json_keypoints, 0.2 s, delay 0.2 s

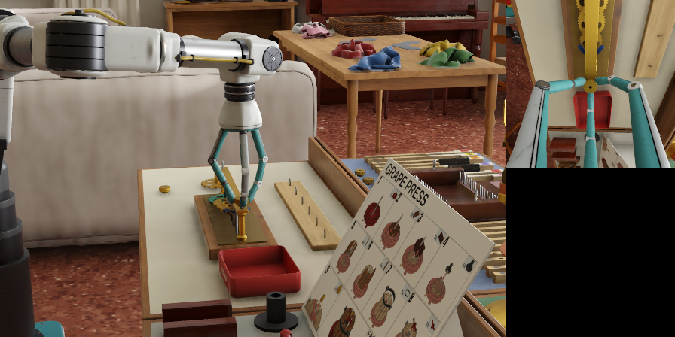R 501 -404 119, -1 0 -100, 80 -60 -1, 22, tips 0 -18 199, 15 8 199, -16 9 199. Camera 84 -1965 616, 26 93 -26, 96 -28 -2
{"arm": {"points": [501.4, -404.4, 238.9, 483.8, -391.8, 119.0, 517.5, -416.8, 118.8], "thumb": [0.0, -17.7, 199.1], "index": [14.7, 7.8, 199.4], "middle": [-15.5, 8.8, 199.3]}}

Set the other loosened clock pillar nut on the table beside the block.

{"arm": {"points": [501.3, -404.5, 243.4, 489.9, -396.5, 123.5, 511.3, -412.4, 123.3], "thumb": [0.0, -11.1, 197.5], "index": [4.7, 4.5, 196.4], "middle": [-5.3, 1.9, 195.3]}}
